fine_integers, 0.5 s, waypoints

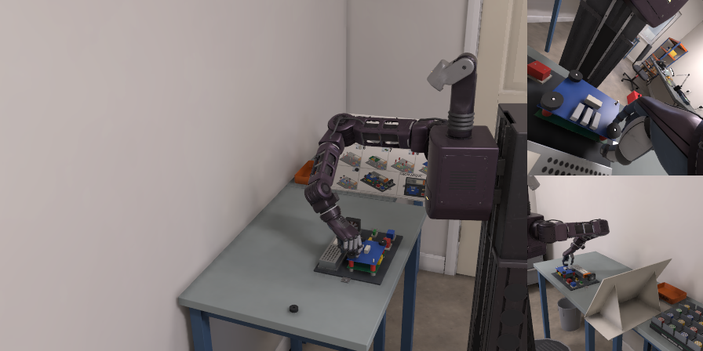R 336 9 65, 0 0 -100, -86 51 0, 20, tips 13 19 104, 13 67 106, 6 37 62, -8 34 55, -18 33 50. Base. Camera 288 1503 992, 17 -90 -41, -98 -17 -5
33616,932,6537,15576,-27232,-24,2000,1306,1914,10433,1349,6697,10564,557,3651,6222,-803,3355,5501,-1779,3284,4974,0,0,0

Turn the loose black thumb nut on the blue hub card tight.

32587,3369,6443,15534,-27324,-91,1703,1293,1832,10429,1254,5936,10540,554,3658,6153,-806,3347,5501,-1742,3281,4902,41,3,6
